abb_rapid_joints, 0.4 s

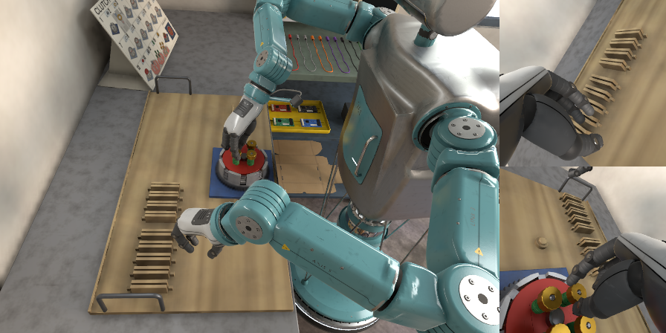R joints 110 17 -102 110 61 -56 64, 466 59 962, 2 3 -100, 75 67 3, 2, tips 3 34 125, 27 57 125, 6 44 74. L joints 83 71 -68 104 82 -61 6, 539 338 975, 0 1 -100, -90 44 0, 25, tips 15 -27 124, 24 -67 125, 6 -67 125. Torso joints 261. Base. Camera 508 676 1552, -8 -69 -72, -100 4 8
T_ROB_R: MoveAbsJ [109.7,17.0,-101.9,109.9,61.5,-55.8,63.9], vmax, fine, tool0;
T_ROB_R: g_MoveTo 2.0;
T_ROB_R: Set_thumb [3.3,33.5,124.8];
T_ROB_R: Set_index [27.3,57.4,125.4];
T_ROB_R: Set_middle [6.2,43.5,73.8];
T_ROB_L: MoveAbsJ [83.1,70.7,-67.7,103.7,82.0,-61.3,6.1], vmax, fine, tool0;
T_ROB_L: g_MoveTo 25.1;
T_ROB_L: Set_thumb [15.3,-26.7,124.3];
T_ROB_L: Set_index [24.0,-66.8,125.2];
T_ROB_L: Set_middle [6.3,-66.8,124.9];
Set_torso [261.2];
Set_base [0.0,0.0,0.0];

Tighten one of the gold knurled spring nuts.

T_ROB_R: MoveAbsJ [109.7,17.1,-101.9,109.7,61.5,-55.6,63.6], vmax, fine, tool0;
T_ROB_R: g_MoveTo 0.0;
T_ROB_R: Set_thumb [11.5,36.6,122.7];
T_ROB_R: Set_index [20.6,57.0,124.0];
T_ROB_R: Set_middle [6.1,43.5,73.9];
T_ROB_L: MoveAbsJ [83.2,70.6,-67.7,103.6,81.9,-61.3,6.1], vmax, fine, tool0;
T_ROB_L: g_MoveTo 25.5;
T_ROB_L: Set_thumb [15.0,-26.4,124.3];
T_ROB_L: Set_index [24.0,-66.9,125.2];
T_ROB_L: Set_middle [5.8,-66.4,124.8];
Set_base [0.0,-0.1,0.0];
